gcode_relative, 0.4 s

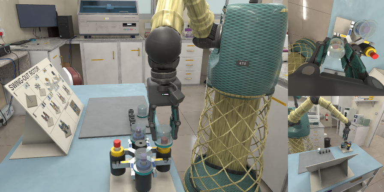R 896 -166 169, -3 3 -100, 50 -87 -4, 42. Camera 1387 5 475, -84 -40 -37, -43 90 1

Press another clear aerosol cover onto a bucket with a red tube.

G91 G1 X1.2 Y-0.8 Z-9.3 A2.0 B0.9 C0.0 S32.5
